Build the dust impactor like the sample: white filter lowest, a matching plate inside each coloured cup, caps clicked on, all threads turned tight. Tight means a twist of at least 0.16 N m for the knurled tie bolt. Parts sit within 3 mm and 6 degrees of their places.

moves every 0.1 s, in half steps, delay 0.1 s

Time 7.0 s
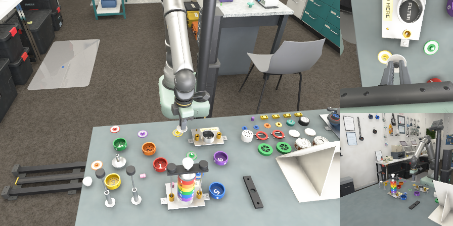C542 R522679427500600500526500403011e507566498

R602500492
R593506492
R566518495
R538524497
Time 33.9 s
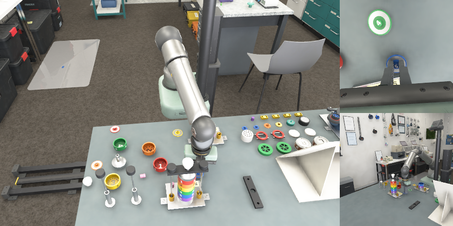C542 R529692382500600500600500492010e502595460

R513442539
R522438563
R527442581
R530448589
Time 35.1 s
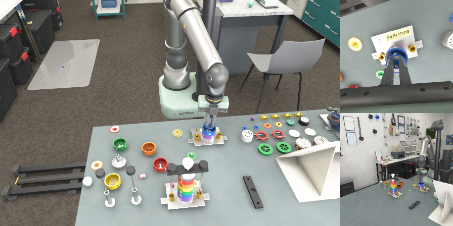C542 R544673425500600500600500492010e508568494

R500502500
hold
hold
R500516500
R500532500
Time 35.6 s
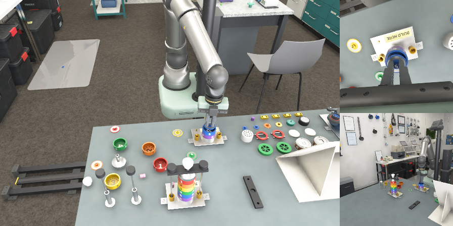C542 R544674425500600500600500492010e508569493

R500538500
R500532500
R500518500
R500506500
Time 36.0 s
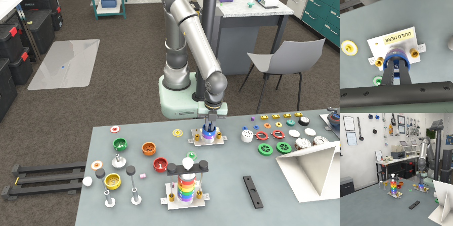C542 R544681425500600500600500492010e508570489

hold
hold
R500502500500500500507
hold
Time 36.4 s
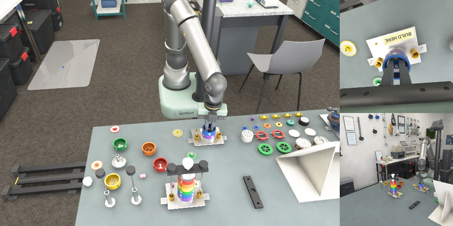C542 R544682425500600500600500492018e508570489

hold
hold
R500486500
R500464500
R493452499
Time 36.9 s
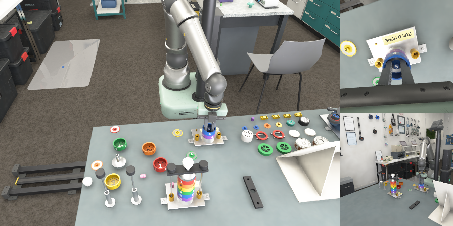C542 R544679425500600500600500492017e508569492

R479454497
R455466497500498500540
R427480494500496500540
R408494492500494500537
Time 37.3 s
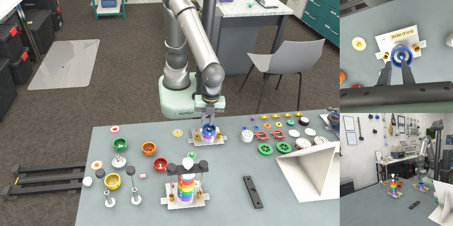C542 R536671424500600500600500493050e506567498

R402504490500494500500
R400508491500494500500
R400512491501494501500
R400512491501496501500
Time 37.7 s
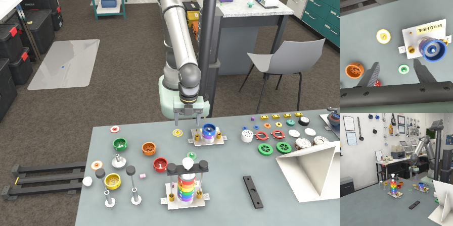C542 R514671422500600500600500498072e499567499

R402512490500496500500
R400510491500494500500
R402510490500494500500
R402512490499496501500
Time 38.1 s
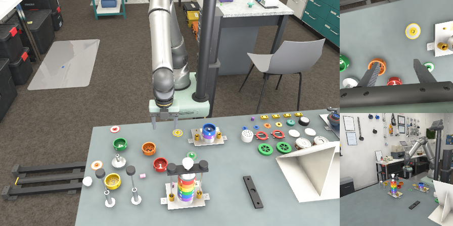C542 R492674420500600500600500502072e491569498

R400512491499496501500
R400510491500494500500
R402510490500494500500
R403516491499494501500
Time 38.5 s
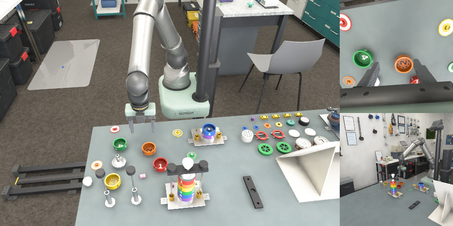C542 R470676418501600500600499506072e481573495

R409520491499494501500e448528489
R426526493
R455530497
R481522497
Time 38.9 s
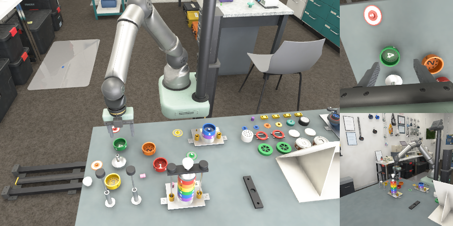C542 R451682417500600500600500509072e472579493

R494510497
hold
hold
R499520501
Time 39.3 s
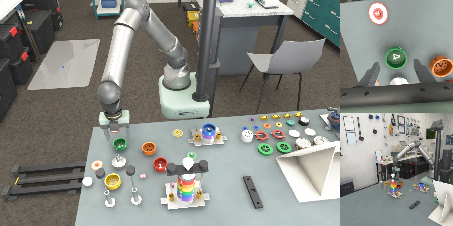C542 R450684416500600500600500509072e471580492

R499542501
R500546500
R500538500
R501524501
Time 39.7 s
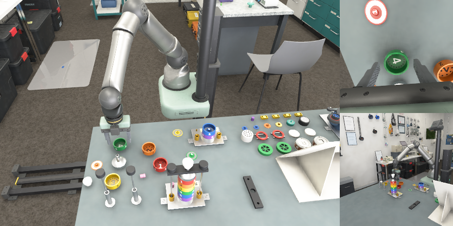C542 R450692416500600500600500509072e469583489

hold
hold
hold
R499500499500500500460
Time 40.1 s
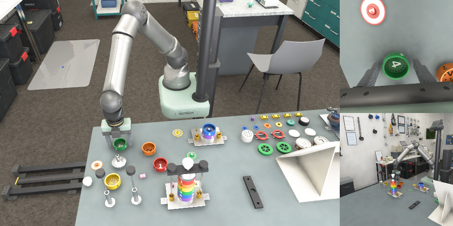C542 R450694417500600500600500509072e469583489

R500500500500500500460
R500500500500500500460
R500500500500500500490
R500496500500500500490
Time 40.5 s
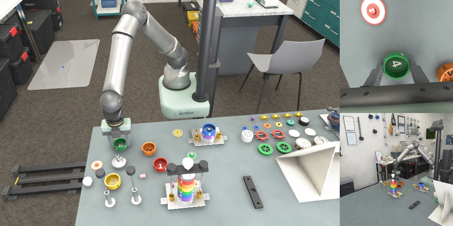C542 R450694416500600500600500509055e469583489

R500478500500500500490
R503460500
R520456502
R540462504
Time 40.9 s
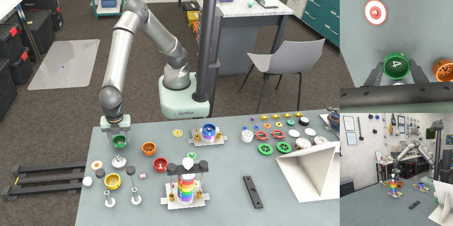C542 R452687417500600499600500509055e471580491

R565468505
R585474507
R595478510
R598480510
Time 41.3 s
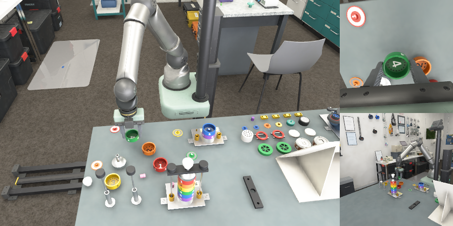C542 R469681418500600499600500509055e481574495

R598480510
R597482509
R597482509
R597480509
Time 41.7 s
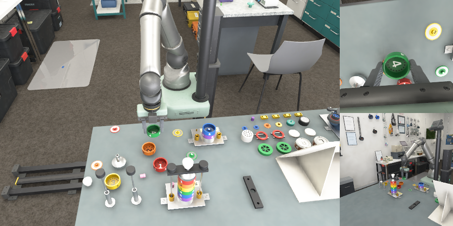C542 R491676420500600499600500509055e490569497

R597480509
R597482509
R597482509
R597480509
